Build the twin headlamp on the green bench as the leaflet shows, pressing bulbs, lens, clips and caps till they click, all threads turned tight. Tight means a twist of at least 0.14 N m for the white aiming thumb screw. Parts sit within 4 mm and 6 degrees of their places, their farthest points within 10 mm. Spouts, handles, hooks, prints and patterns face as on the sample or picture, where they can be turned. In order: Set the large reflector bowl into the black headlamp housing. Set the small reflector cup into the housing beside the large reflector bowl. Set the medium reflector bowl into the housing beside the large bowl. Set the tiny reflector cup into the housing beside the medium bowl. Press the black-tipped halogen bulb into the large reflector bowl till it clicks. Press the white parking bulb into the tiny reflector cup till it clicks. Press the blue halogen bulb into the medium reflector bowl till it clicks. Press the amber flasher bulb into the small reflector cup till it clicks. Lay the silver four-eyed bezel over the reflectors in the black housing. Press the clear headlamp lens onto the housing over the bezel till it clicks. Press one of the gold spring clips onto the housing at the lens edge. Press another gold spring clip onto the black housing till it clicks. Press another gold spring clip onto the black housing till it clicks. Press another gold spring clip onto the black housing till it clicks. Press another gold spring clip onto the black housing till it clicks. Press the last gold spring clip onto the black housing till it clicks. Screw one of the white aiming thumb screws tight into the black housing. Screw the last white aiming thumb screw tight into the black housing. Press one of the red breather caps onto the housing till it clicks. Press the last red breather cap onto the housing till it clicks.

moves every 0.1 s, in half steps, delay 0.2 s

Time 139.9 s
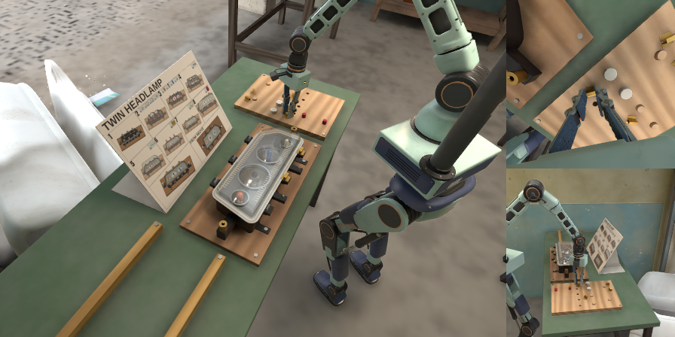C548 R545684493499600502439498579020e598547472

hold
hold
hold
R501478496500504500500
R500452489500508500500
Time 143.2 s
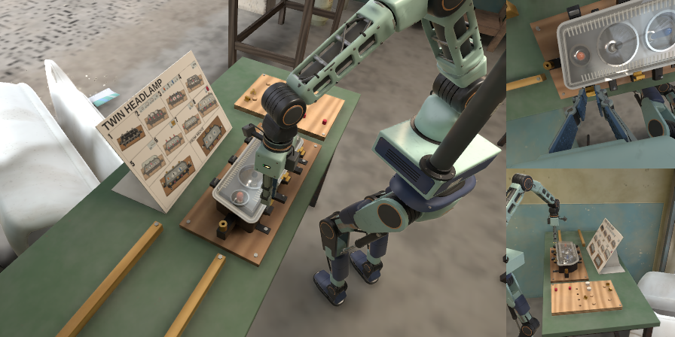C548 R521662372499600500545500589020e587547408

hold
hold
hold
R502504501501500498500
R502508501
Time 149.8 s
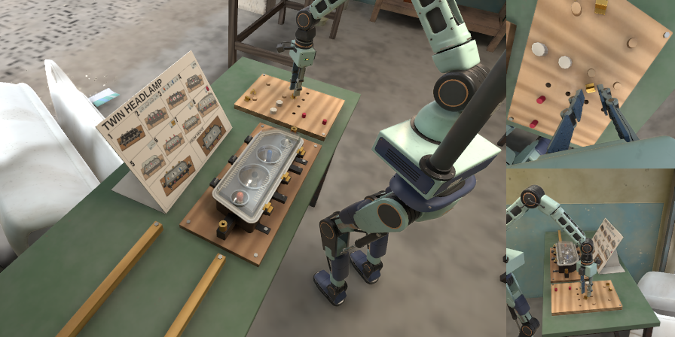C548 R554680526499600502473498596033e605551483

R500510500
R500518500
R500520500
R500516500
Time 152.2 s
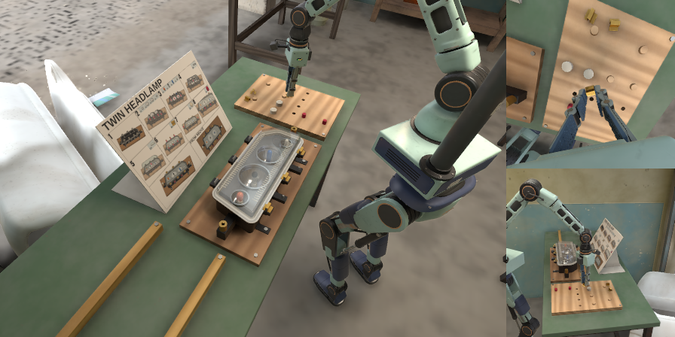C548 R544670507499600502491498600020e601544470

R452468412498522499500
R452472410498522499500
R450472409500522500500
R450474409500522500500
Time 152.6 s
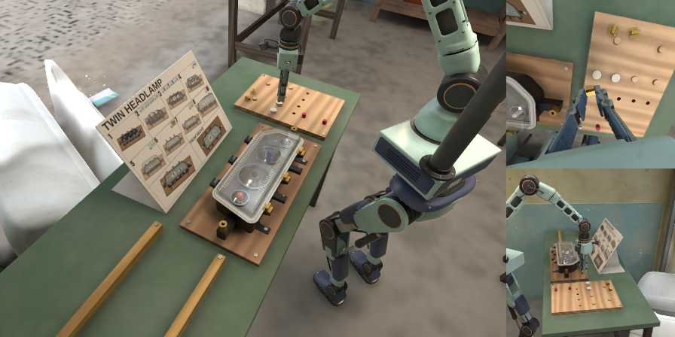C548 R533663487500600501508499600020e598541459

R451478407498522499500
R449480407497522501500
R449484407497520501500
R448486409500520500500
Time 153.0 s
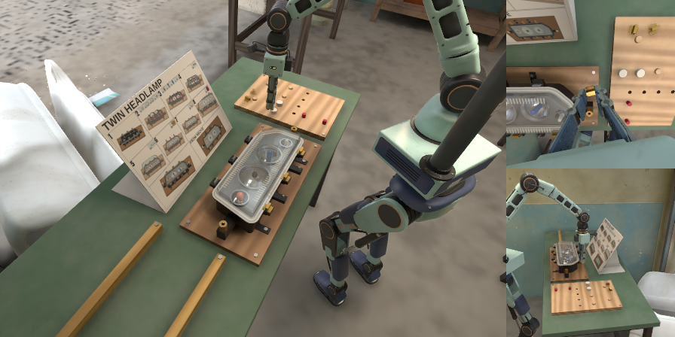C548 R521658464500600500526500596020e594540449

R450494409500522500500
R452500412499522502500
R462516430499516502500
R473528452500512500500
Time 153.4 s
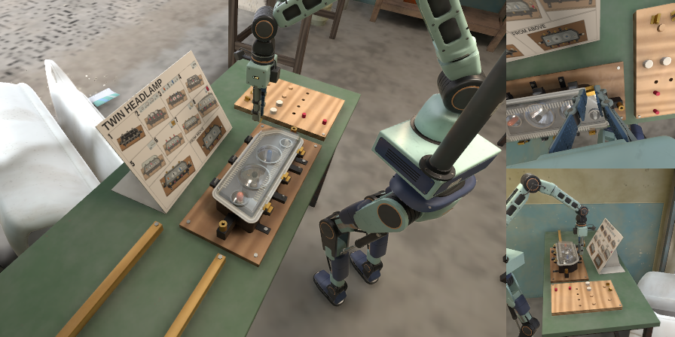C548 R510657445500600500541500591020e588543440

R487534478
R496530494497502501500
R500518500
hold
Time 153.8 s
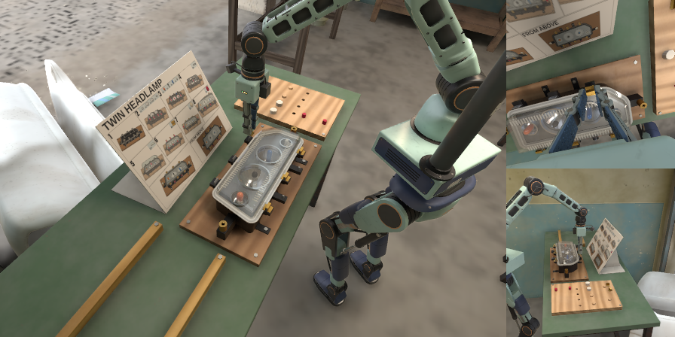C548 R508663441500600500545500589020e583548437

hold
R500500500
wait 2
R502504501
R502508501501500498500
R500510500
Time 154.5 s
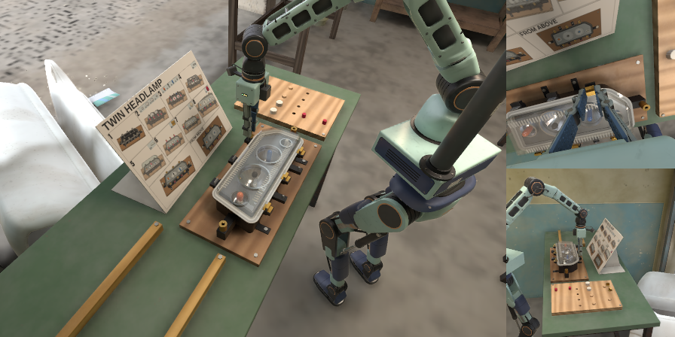C548 R508664440500600500544501590020e583548437

R500510500
R500512500
R500514500
R500514500
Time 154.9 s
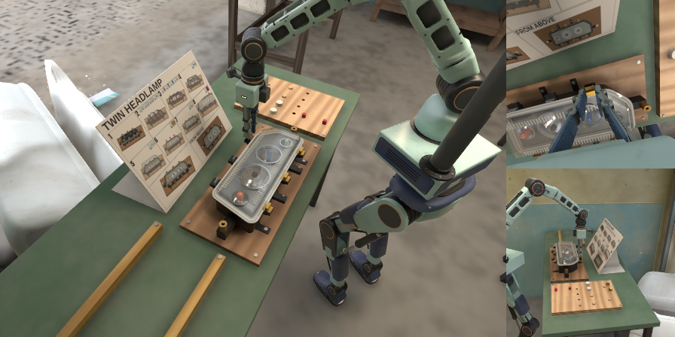C548 R508666441501600500545500590020e581549437

R500514500
R500518500
R500524500
R500528500
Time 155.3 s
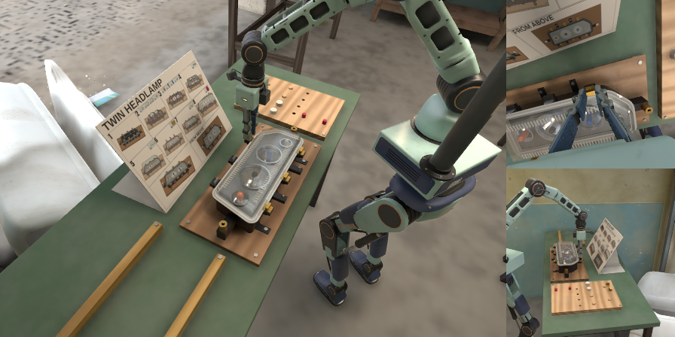C548 R508668441500600500545500590020e581550437

R500534500
hold
hold
R500520500
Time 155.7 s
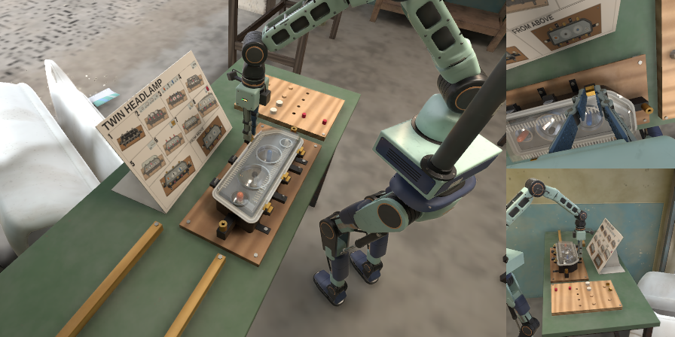C548 R508668441500600500544500590020e581550437

R502508501
R502504501
R502502501500500500510
R500500500500500500509
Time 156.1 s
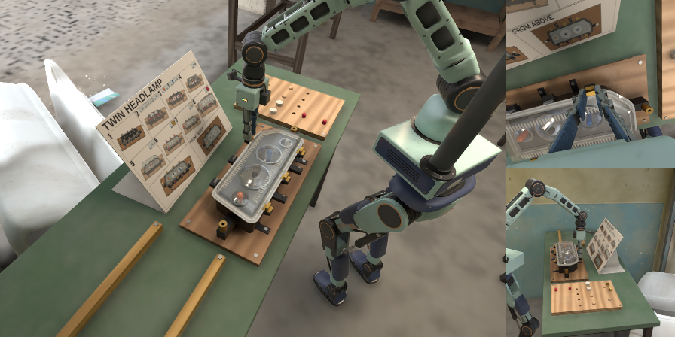C548 R508668441500600500544500590020e581549437

hold
hold
hold
hold
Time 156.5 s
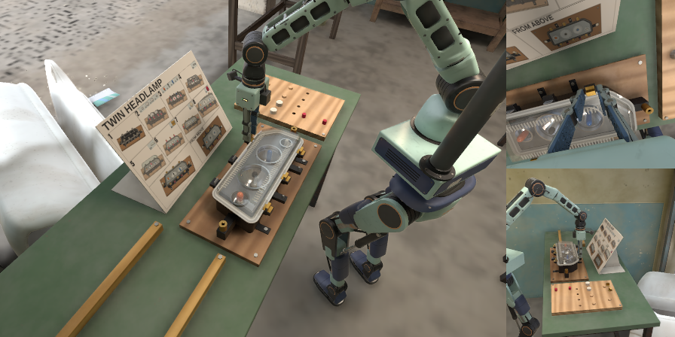C548 R508668441500600500545500590029e581549437

R502480501500498500500
R500460504500494500500
R500458523500486500500
R499472544501476498500
R496486563501470498500
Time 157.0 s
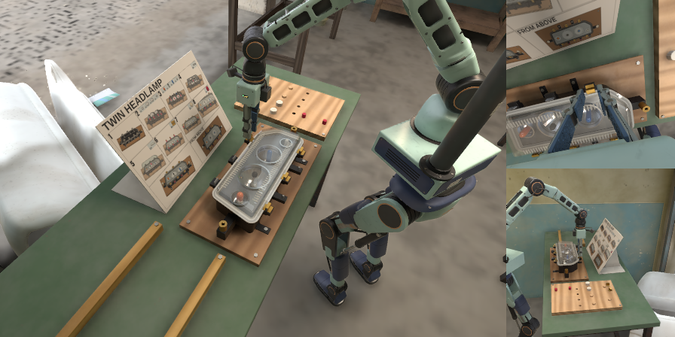C548 R508661442500600500540500592029e584547439

R497496571500466500504
R498504576500462500500
R498508574500462500500
R497510571500464500500
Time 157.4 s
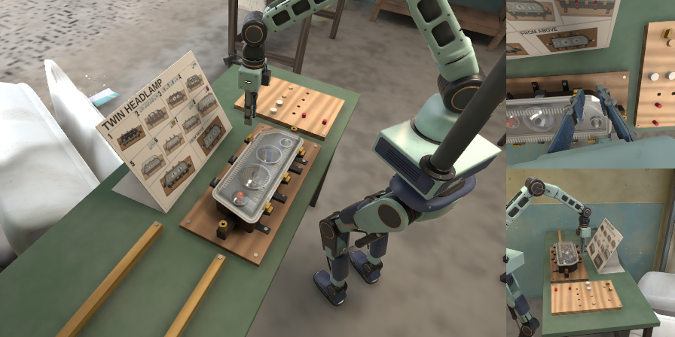C548 R508659455500600501519499598029e584548447

R496510573500464500500
R496512575500464500500
R498514574500464500500
R499514572500464500500
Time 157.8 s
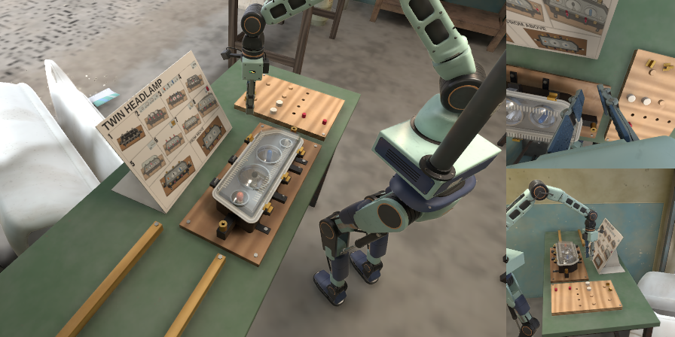C548 R507661471500600501491499600033e583552456

R496516573499462502500
R496518573500462500500
R497518571502464501500
R497520571502464501500
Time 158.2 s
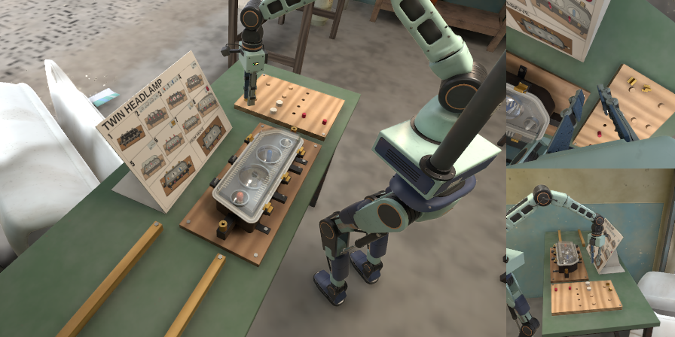C548 R507665487500600500464500593033e583558466

R497522571502464501500
R497526571500464500500
R497526567499464502500
R497532565501464503500
